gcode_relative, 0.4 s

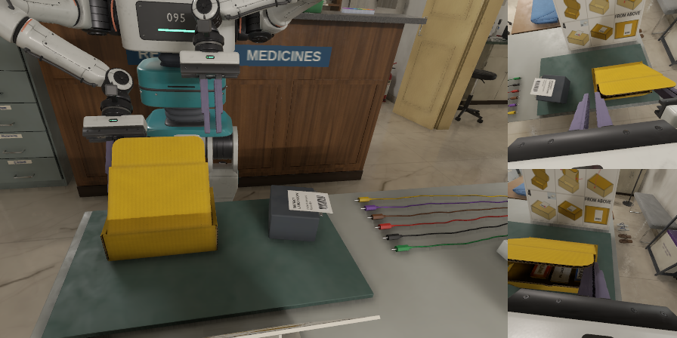R 505 -119 924, 74 5 -67, 5 -100 -2, 2. L 437 97 1038, 50 4 -87, 8 -100 0, 14. Base. Camera 1079 102 1329, -84 12 -53, 11 99 5

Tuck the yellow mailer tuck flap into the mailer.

T1 G91 G1 X0.0 Y0.0 Z0.0 A0.0 B0.0 C0.0 S0.0
T2 G91 G1 X2.3 Y-74.2 Z11.5 A-0.3 B3.8 C-0.1 S14.0
